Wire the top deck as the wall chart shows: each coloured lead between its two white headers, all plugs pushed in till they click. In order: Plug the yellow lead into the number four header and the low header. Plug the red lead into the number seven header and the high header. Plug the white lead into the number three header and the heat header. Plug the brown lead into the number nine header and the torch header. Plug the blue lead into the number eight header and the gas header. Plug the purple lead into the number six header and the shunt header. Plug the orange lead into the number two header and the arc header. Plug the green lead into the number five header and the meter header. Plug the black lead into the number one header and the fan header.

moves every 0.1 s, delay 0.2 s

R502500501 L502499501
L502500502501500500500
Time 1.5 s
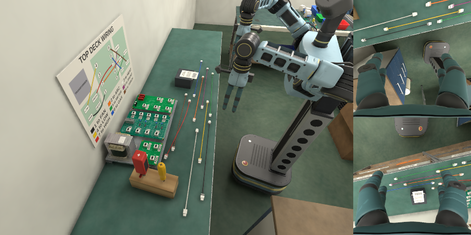C547 R588635507500600500460500408112t519434631i519566631m481566631r481434631e643593560 L558633400500600500540500592112t519566631i519434631m481434631r481566631e626592368

L503504507503499499500
R501499500 L506510517508498498500e499504498
R501499500 L509516530515496496500e499506496
L514521544523493493500e499510493
L520523558530489489500e498514491
L528521571536485483500e497519489
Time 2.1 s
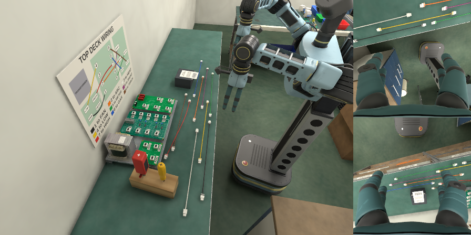C547 R588635507500600500460500408112t519434631i519566631m481566631r481434631e643593560 L560637408503599512537488592112t519566631i519434631m481434631r481566631e626594366

L534513582540480476500e496522488
L538502589544475468500e495526487
L538487591546469457500e494530487
L530472588547462444500e492536487
L513462578545456430500e489540489
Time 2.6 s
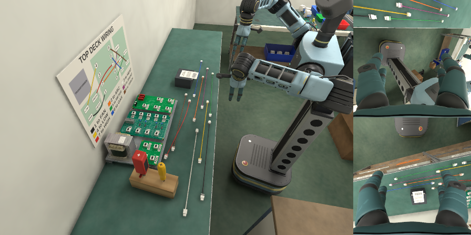C547 R588635507500600500460500408112t519434631i519566631m481566631r481434631e643592560 L573643443520572566497433574112t519566631i519434631m481434631r481566631e624603362

L487460563540453417500e485547490
L460470546534453409500e480549495
L439489531529456404500e474551501
L429512522524460402500e469548508
L432535520520463402500e464545515
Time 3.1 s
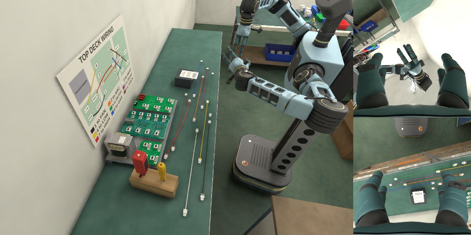C547 R588635507500600500460500408112t519434631i519566631m481566631r481434631e643593560 L569627473496500600403477496112t519566631i519434631m481434631r481566631e617622358

L443554521515466404500e460538523
L463567524510467407500e458531530
L486574527503469412500e456521537
L512576527495469419500e457512540
L533569523488471428500e459504544
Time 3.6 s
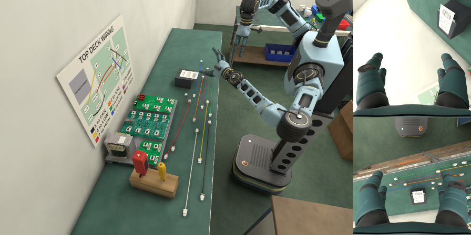C547 R588635507500600500460500408112t519434631i519566631m481566631r481434631e643592560 L542647482450521584482592466112t519566631i519434631m481434631r481566631e600638368

L551556516481473439500e462494546
L562540508475478449500e466487546
L569524500471483459500e470481546
L571510493469488468500e475480543
Re499500500 L567500486468493476500e480477542
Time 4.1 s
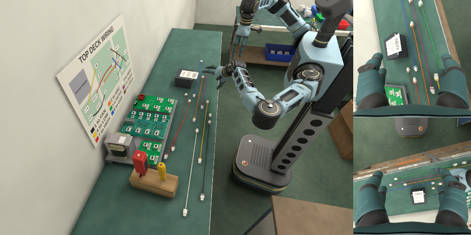C547 R588635507500600500460500408112t519434631i519566631m481566631r481434631e643593560 L560675490472580553579551464112t519566631i519434631m481434631r481566631e585636387

L559492482470497483500e485476537
L549489480474500488500e490477532
L537488482479501493500
L525491486484501495500
L514494492
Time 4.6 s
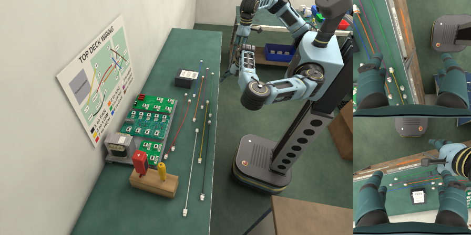C547 R588635508500600500460500408112t519434631i519566631m481566631r481434631e643593560 L587675482497599511591507460112t519566631i519434631m481434631r481566631e578626401

L507497497
L503499499498500500500
L501499500499500500500
hold
hold
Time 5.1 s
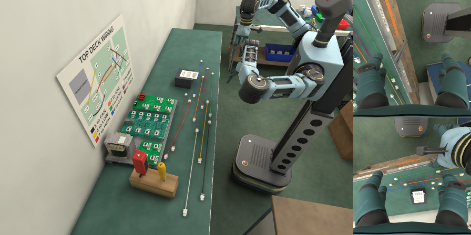C547 R588635507500600500460500408112t519434631i519566631m481566631r481434631e643593560 L592673478500600500591500459112t519566631i519434631m481434631r481566631e578625404

hold
L502500500
hold
L503499500
hold
hold
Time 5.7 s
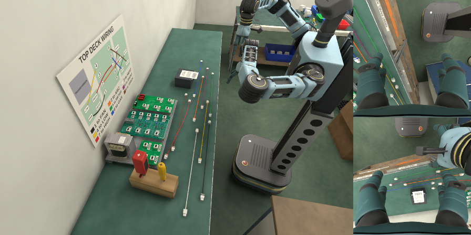C547 R588635507500600500460500408112t519434631i519566631m481566631r481434631e643593560 L592673478500600500591500459112t519566631i519434631m481434631r481566631e578625404

hold
R505503504500504500500t500503500i500497500m500497500r500503500 Lt500497500i500504500m500504500r500497500
R510506509500508500500t500512500i500488500m500488500r500512500 Lt500488500i500512500m500512500r500488500
R516511517500514500500 Lt500488500i500512500m500512500
R521515523500519500500t500511500i500489500m500489500r500511500 Lt500489500i500511500m500511500r500489500
R524519528500523500500t500511499i500490499m500490499r500510499e523502529 Lt500489500i500511500m500511500r500489500
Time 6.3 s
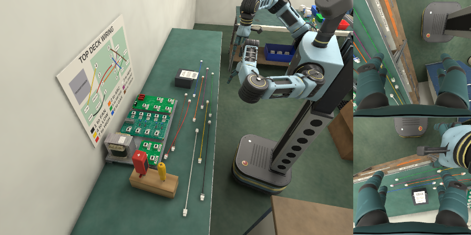C547 R590637509500600500455500411102t519441632i519560632m481560632r481440632e645593563 L592673478500600500591500459102t519559632i519440632m481440632r481560632e578625404

R526521531500526500500t500511500i500489500m500489500r500511500e526502530 Lt500489500i500511500m500511500r500489500
R526521531500526500500t500511500i500489500m500489500r500511500e528504529 Lt500489500i500511500m500511500r500489500
R526521531500527500500t500512500i500488500m500488500r500512500e528507527 L501500500t500489500i500511500m500511500r500489500
R526521531500526499500t500512500i500489500m500489500r500511500e529508525 Lt500489500i500511500m500511500r500489500
R526522532500526499500t500512500i500489500m500489500r500511500 Lt500489500i500511500m500511500r500489500
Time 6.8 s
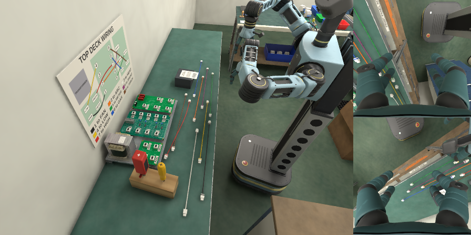C547 R600646522499600500425499433070t519458631i519544631m481544631r481456631e657595577 L592673479500600500591500459070t519542631i519456631m481456631r481544631e578625404

R526522532500526499500t500512500i500488500m500488500r500512500 Lt500488500i500512500m500512500r500489500
R525521532500527499500t500512500i500488500m500488500r500512500 Lt500488500i500512500m500512500r500488500
R525521532500527499500t500505500i500488500m500488500r500512500 Lt500494500i500512500m500512500r500488500
R525521532500527500500t500505500i500494500m500494500r500506500 Lt500495499i500506499m500506499r500494499
R525522533500526500500t500501499i500498499m500498499r500502499e535517517 Li500505499m500505499r500494499
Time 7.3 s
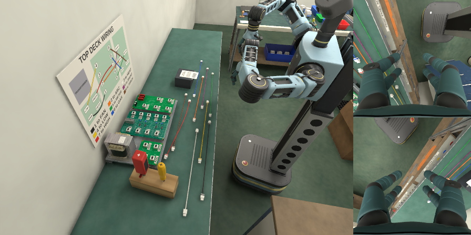C547 R611656537500600500405500469035t519476631i519528632m481528632r481472632e671600587 L592673479500600500591500459037t519525632i519472632m481472632r481529632e578625404

R525522533500526499500t500507499i500493498m500493498r500507498e535518515 Lt500494499i500507498m500507498r500493498
R525521534501526499500t500501500i500499500m500499500r500501500e535521513 Lt500500501i500501500m500501500r500499500
R524521534501526499500t500504499i500492498m500492498r500508498e536525512 Lt500495499i500509498m500509498r500492498
R523520533501525500500t500498501i500501501m500501501r500499501e535526509 Lt500501501i500499501m500499501r500501501
R522519530501523500500 Lt500501500
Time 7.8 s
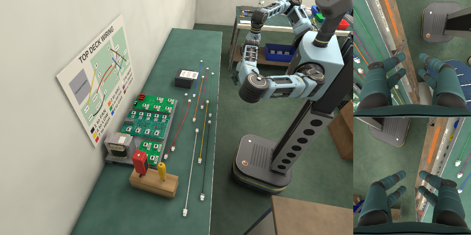C547 R622666552500600499401500510024t519481631i519521631m481521631r481479631e688610595 L592673479500600500591500459024t519520631i519480630m481480630r481520630e578625404

R518515523501519500500
R513510516501513499500t500499500
R507505509500507499500
hold
hold
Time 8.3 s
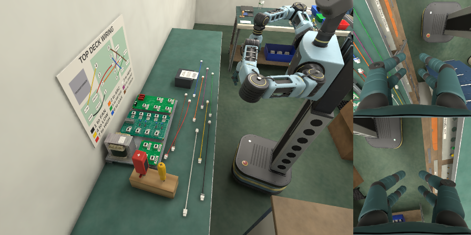C547 R630673563499600499408500539025t519479631i519521631m481521631r481479631e699619597 L592673479500600500591500459025t519521631i519480631m481480631r481521631e578625404

R501499499501500500500
hold
hold
hold
hold
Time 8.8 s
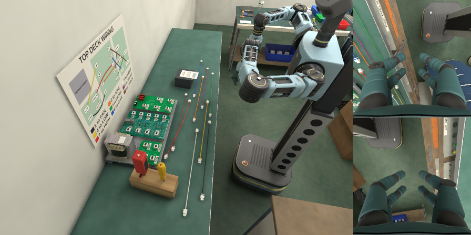C547 R630673564500600500408500540026t519479631i519521631m481521631r481479631e699619597 L592673479500600500591500459026t519521631i519480631m481480631r481521631e578625404

hold
L500500498
R501499499
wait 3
B501502501
B503508503
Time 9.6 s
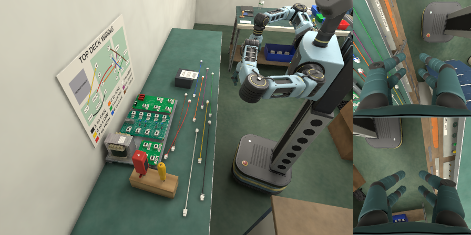C547 R630673564500600500408500540026t519479631i519521631m481521631r481479631e699619597 L592673479500600500591500459026t519521631i519480631m481480631r481521631e578625404

B506517506
B510527509
B513536512
B515543515
B517550518
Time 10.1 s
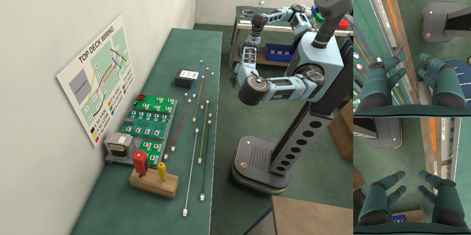C547 R622673556500600500408500538026t519479631i519521631m481521631r481479631e688619589 L586673470500600500592500461026t519521631i519480631m481480631r481521631e572625392

R501499499 B520556519
B521560521
B522563522
B523565523
B523566523
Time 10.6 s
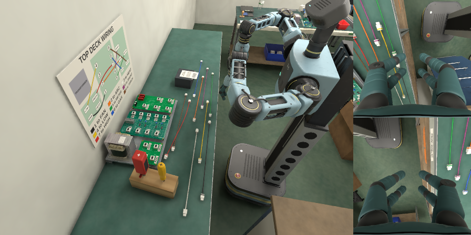C547 R595673529500600500405500532026t519479631i519521631m481521631r481479631e658619565 L565673440500600500595500468026t519521631i519480631m481480631r481521631e556625360

B522565522
B522562521
B521558520
B519553519
B516547517
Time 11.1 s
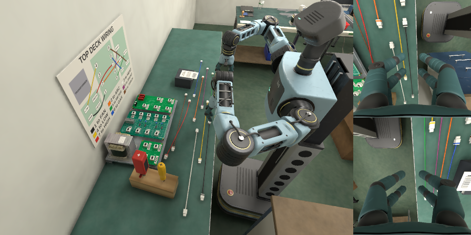C547 R566673493500600500403500524026t519479631i519521631m481521631r481479631e626619535 L544673402500600500597500476026t519521631i519480631m481480631r481521631e541625323

B514540514
B512533511
B509524508
B505514505
hold
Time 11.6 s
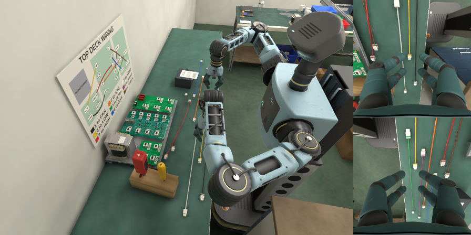C547 R549673469500600500402500518026t519479631i519521631m481521631r481479631e609619516 L531673377500600500598500481026t519521631i519480631m481480631r481521631e534625301

hold
hold
hold
hold
hold
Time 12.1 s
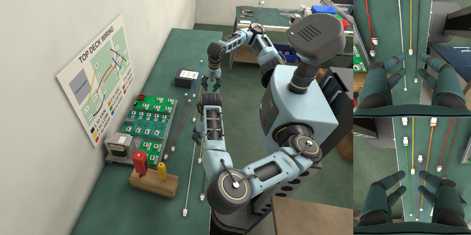C547 R548673468500600500402500518026t519479631i519521631m481521631r481479631e608619515 L531673376500600500598500482026t519521631i519480631m481480631r481521631e534625299

hold
hold
R501506500 L501506500
R500515500 L500515500
R500527500 L499527501
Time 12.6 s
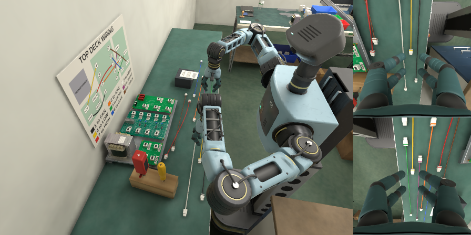C547 R548673467500600500402500518026t519479631i519521631m481521631r481479631e607619515 L531673375500600500598500482026t519521631i519480631m481480631r481521631e534625299

R500536500 L499536501
R500541501e495514501 L499541501
R500541501e495515501 L500541500
R501533500e495511500 L501533500
R501523499e496507500 L501524499
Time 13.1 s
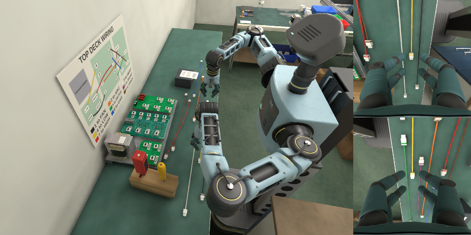C547 R547687468501600500402501518026t519479631i519521631m481521631r481479631e606624516 L530687376500600500598500482026t519521631i519479631m481479631r481521631e533632300

R501512499 L501513499
hold
hold
hold
Rt500505500i500494500m500494500r500506500
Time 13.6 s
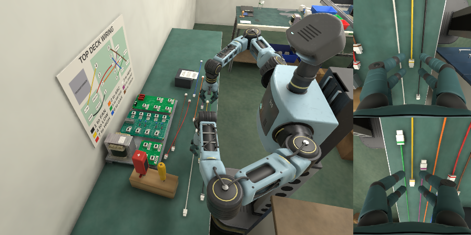C547 R547696468500600500402500518026t519479631i519521631m481521631r481479631e605626516 L530696376500600500598500482026t519521631i519479631m481479631r481521631e533634300

hold
Rt500505500
Rt500505500i500494500m500494500r500506500
Rt500507498i500488496m500488496r500512496
Rt500503500i500497500m500497500r500503500
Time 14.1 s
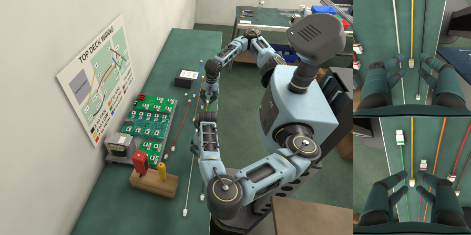C547 R547696468500600500402500518014t519485631i519515631m481515631r481485631e605626516 L530696376500600500598500482026t519521631i519479631m481479631r481521631e533634300

R501500499t500508497i500487495m500487495r500513495
R501506500500501500500t500499501i500503501m500503501r500497501
R502512501
R502515501501501500500i500506502
R501514500m500503501
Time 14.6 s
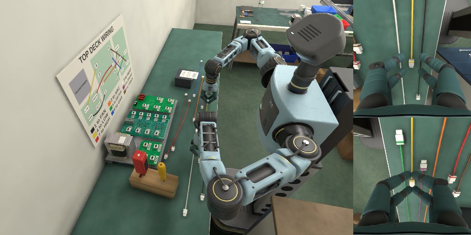C547 R547698468500600500402500519003t519490630i519509630m481509630r481491630e605626516 L530696376500600500598500482026t519521631i519479631m481479631r481521631e533634300

R501512500
R501510500500501500500e499506501
R501506500
hold
hold
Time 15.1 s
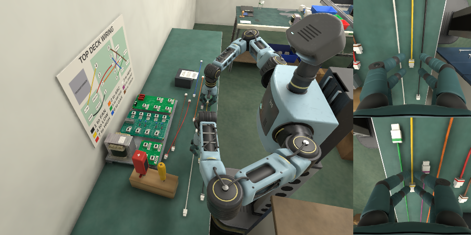C547 R548703468500600500402500520007t519488631i519512631m481512631r481488631e604628516 L530696376500600500598500482026t519521631i519479631m481479631r481521631e533634300

hold
R500500503
R500500507
R499500510m500501501
R500500510
R500500507r500500501
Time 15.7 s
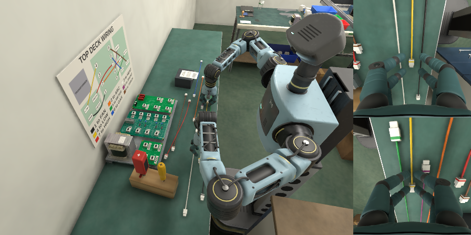C547 R547703470500600500402500520007t519488631i519512631m481512631r481488631e605629516 L530696376500600500598500482026t519521631i519479631m481479631r481521631e533634300

hold
hold
hold
hold
R501497498t500494500i500506501m500505500r500494500
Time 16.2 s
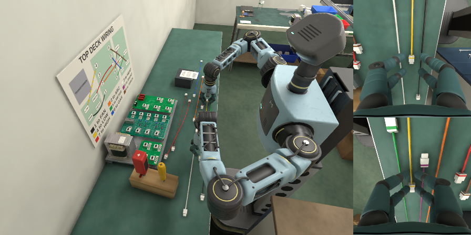C547 R547703472500600500402500520007t519488631i519512631m481513632r481488631e606629516 L530696376500600500598500482026t519521631i519479631m481479631r481521631e533634300

R501495496i500506500m500507499r500493500
R501493496m500505499r500492499
R501494498i500503500r500497500
R501496499
Rr500501500
hold
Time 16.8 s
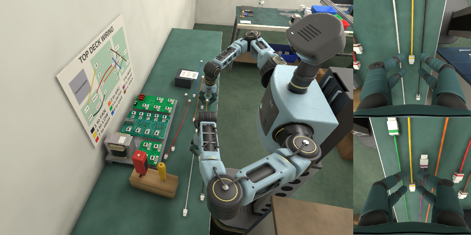C547 R547701472500600500402500520019t519482631i519517631m481518631r481481631e607629516 L530696376500600500598500482026t519521631i519479631m481479631r481521631e533634300

hold
R501500499500498500500 L501506505500501500500t500497499i500504499m500504499r500496499
R501501499500496501500 L501513510t500491498i500513496m500513496r500487496
R501503500500496501500 L501518511t500496499i500506498m500506498r500494498
R501504500500497500500 L500518509t500491497i500514495m500514495r500486495
R502505500 L500514504501501501500t500503501i500495502m500495502r500505502
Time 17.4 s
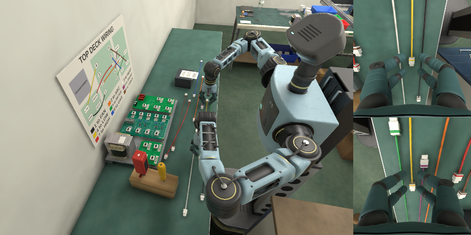C547 R547701471500600500401500517019t519482631i519518631m481518631r481481631e607629516 L530698378500600500598500481015t519516630i519486630m481486630r481515630e532636303

R501505499500499500500 L501510501
R501505499 L501507499
R501505499 L501506499
R501505499 L501506500r500503501
R501505499 L501505500r500501500
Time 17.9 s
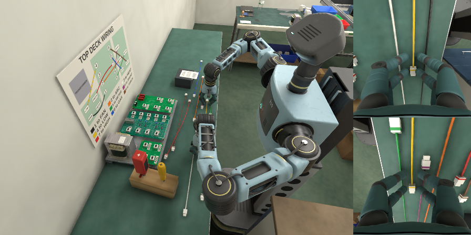C547 R547704472500600500401500515019t519482631i519518631m481518631r481481631e606629516 L530704380500600500598500480018t519518631i519483631m481483631r481517631e532639304

hold
hold
hold
R500499500t500499500 L500500499
R500498499 L500499500i500499500m500499500
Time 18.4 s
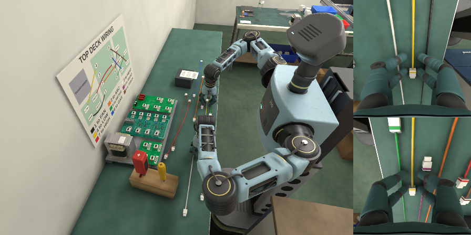C547 R547705471500600500401500515019t519483631i519518631m481518631r481482631e606629516 L530705380499600500598501480020t519518631i519482631m481482631r481518631e532639304

R500499499
R501500499 L500500500
hold
hold
L501500499
hold
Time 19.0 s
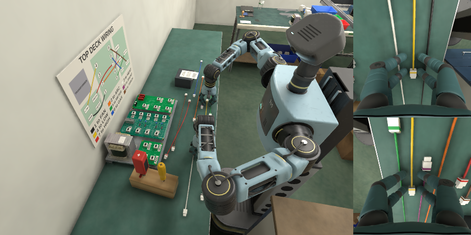C547 R547705471500600500401500515020t519482631i519518631m481518631r481482631e606629516 L529705381500600500598501480020t519518631i519482631m481482631r481518631e532639305

hold
Rt500505500i500495500m500496500r500505500 Lt500496500i500505500m500505500r500496500
hold
Ri500495500 Lt500496500
Rt500505500i500495500m500496500r500505500 Lt500496500i500505500m500505500r500496500
Rt500505500i500495500m500501500r500501500 Lt500496500i500505500m500505500r500496500
Rt500505500i500495500m500501500r500500499 Lt500496500i500505500m500500499r500501500
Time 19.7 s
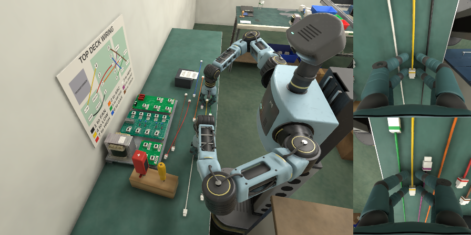C547 R547705471500600500401500515010t519487631i519513631m481515631r481486631e606629516 L529705380499600500598501480011t519514631i519486631m481486631r481515631e532639305

Rt500505500i500495500r500500499 Lt500496500i500505500m500499500r500501500
Rt500505500i500495500 Lt500496500i500505500
Rt500505500i500495500 Lt500496500i500505500
Rt500505500i500494500r500499501 Lt500496500i500505500
Rt500506499i500493499 Lt500495500i500506500
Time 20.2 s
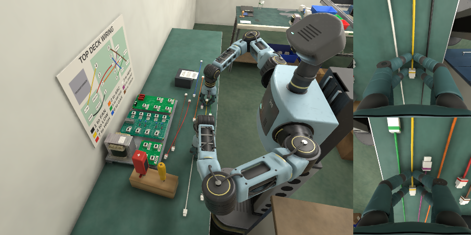C547 R547705471500600500401500515000t519493632i519508632m481516631r481486631e606629516 L529705380499600500598501480000t519508631i519493631m481485631r481515631e532639305

Rt500505499i500494499 Lt500494500
Rt500514492i500479488m500481492r500519492 Lt500493499i500507499
Rt500525484i500464474m500465480r500535479 Lt500492496i500512494m500510496r500490497
Rt500532476i500455459m500457468r500543467 Lt500480488i500530481m500529485r500472486
Ri500456461m500459469 Lt500470479i500542465m500541472r500459472
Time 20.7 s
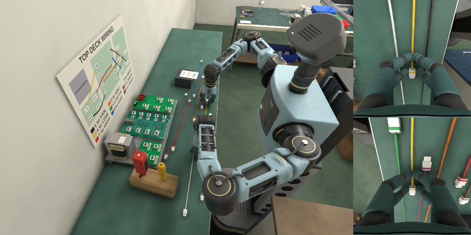C547 R547705471499600500401499515000t519496631i519506632m481513630r481488631e606629516 L529705380499600501598501480000t519506633i519493633m481486631r481515631e532639304

Rr500541468 Lt500468476i500545459m500543467r500457467
Rt500530478 Lt500469477i500544460
hold
Lt500470478
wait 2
Lt500498496i500515489
Lt500513500i500492499
hold
Li500490501
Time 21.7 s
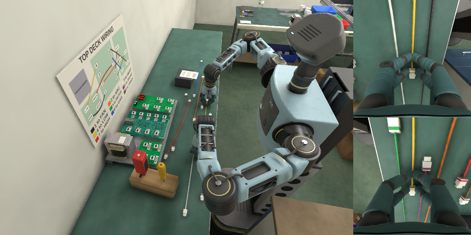C547 R547705471499600500401499515000t519497631i519506632m481512630r481488631e606629516 L529705380499600501598501480000t519506631i519495631m481488630r481512631e532639304

Li500491501
hold
hold
hold
hold
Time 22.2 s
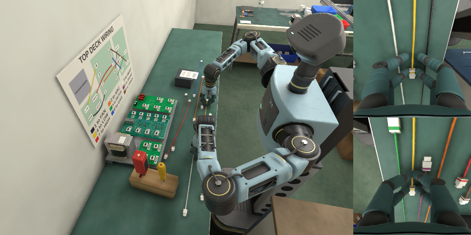C547 R547705471499600500401499515000t519497631i519506632m481512630r481488631e606629516 L529705380500600500598501480017t519517631i519484631m481488630r481512631e532639305

Rt500502496i500486490
Rt500487500i500508499
hold
Ri500510501
Ri500508501
hold
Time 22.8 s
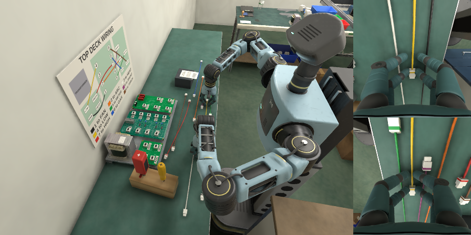C547 R547705471500600500401500515011t519485631i519512631m481512630r481488631e606629516 L529705380500600500598501480017t519517631i519484631m481488630r481512631e532639305

hold
hold
hold
R501491499500501500500 L501491500
R499481498499503501500 L499481500500499500500
R490470496497507504500 L491471498504495503500e502484493
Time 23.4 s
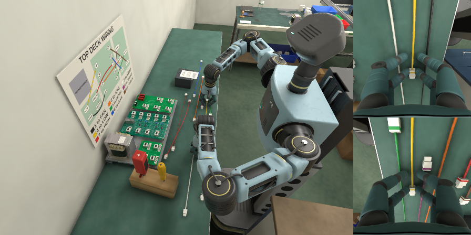C547 R547704471500600500401500515017t519484631i519517631m481512630r481488631e606629516 L529705380500600500598500480017t519517631i519483631m481488630r481512631e532639304

R479466493494510507500e499492500 L480467496508491505500e506484482
R466468490491514511500 L468469494513486508500
R457472488488516514500 L458473492516482510500
R453477488486517516500 L454477490518480512500
R453477487486518518500 L454477489518479513500
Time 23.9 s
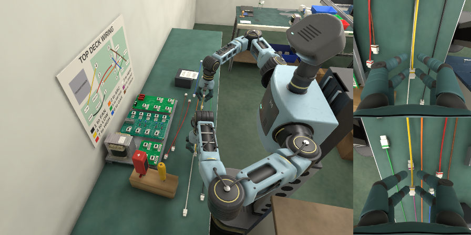C547 R536691468488599491406491532017t519484631i519517631m481512630r481488631e606627516 L519692379490599513599511496018t519517631i519483631m481488630r481512631e535634296

R457473485486518518500 L458473489519479513500
R462467483486518518500 L463468488519480513500
R467461481486518518500 L470462488519480513500
R472456478486517518500 L475456488518480513500
R477452476486517517500e498491499 L480452488517481512500
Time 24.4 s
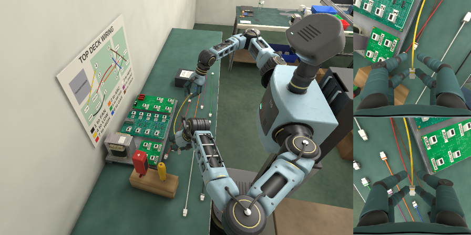C547 R517678461459589478422479559017t519484631i519517631m481512630r481488631e603625515 L500678375465588533591525532018t519517631i519483631m481488630r481512631e544633284

R481450475487516517500 L484450488517481512500e517491484
R484449475487516516500 L486450488517482512500e516491486
R485448474487515516500 L487449488517482511500e514492488
R486449473487515516500 L488449488516482511500e511492491
R486449472487515515500 L490449488516482511500
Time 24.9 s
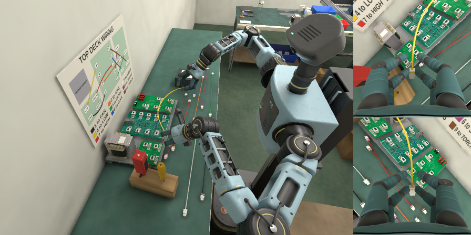C547 R507656450433570476446476581017t519484631i519517631m481512630r481488631e601620514 L491656370439569540572527564018t519517631i519483631m481488630r481512631e552629277

R487449472488515515500 L491449489516482511500
R487449471488515515500 L492449489516483511500
R488450469488515515500 L492450489516483511500
R488453466488515515500e466476478 L492453489516483511500
R488464462489514514500e461476472 L494464492515484511500
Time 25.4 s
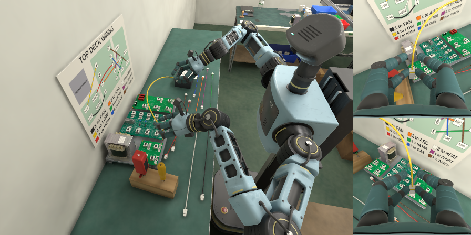C547 R500633438415549483472484595017t519484631i519517631m481512630r481488631e590612509 L486633365419548535548518586018t519517631i519483631m481488630r481512631e555626276

R488477458490513513500e455484467 L495477495513485509500
R488496455492510511500e448502464 L497496499510488507500
R489511454493508508500e442528462 L498512502508491506500
R490524455495506506500e443548462 L499524505506494505500
R491532457496504504500e450559460 L500531506504495503500
